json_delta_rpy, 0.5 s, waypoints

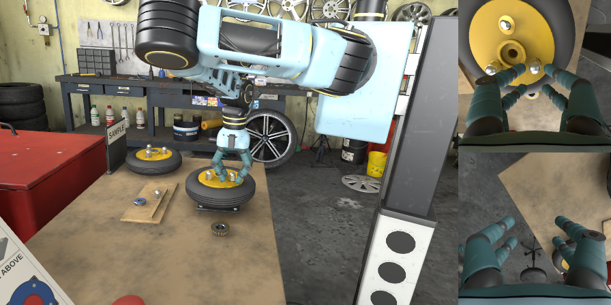R 445 -166 171, 0 0 -100, 3 100 0, 58, tips 18 -37 131, 19 37 131, -19 37 131, -19 -37 131. L 306 128 105, 0 0 -100, -94 -33 0, 25, tips 19 21 131, 19 -20 131, -19 -20 131, -19 20 131. Base. Camera -8 779 426, 42 -84 -34, -89 -46 5

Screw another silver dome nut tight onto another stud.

{"right": {"position": {"x": 0.0, "y": 0.6, "z": 0.6}, "thumb": {"thumb_x": 0.4, "thumb_y": -0.8, "thumb_z": -0.4}, "index": {"index_x": 0.0, "index_y": 0.4, "index_z": 0.0}, "middle": {"middle_x": 0.0, "middle_y": 0.4, "middle_z": 0.0}, "ring": {"ring_x": 0.0, "ring_y": -0.7, "ring_z": 0.0}}, "left": {"position": {"x": -12.4, "y": -18.5, "z": 0.5}, "rotation": {"roll": 0.0, "pitch": 0.0, "yaw": 74.5}, "grip": 0.23, "thumb": {"thumb_x": 0.0, "thumb_y": 0.1, "thumb_z": 0.0}, "index": {"index_x": 0.0, "index_y": 0.3, "index_z": 0.1}, "middle": {"middle_x": 0.0, "middle_y": 0.9, "middle_z": -0.2}, "ring": {"ring_x": 0.0, "ring_y": 0.2, "ring_z": 0.0}}, "base": {"forward": 0.6, "left": -0.2, "turn_left": 0.0}}
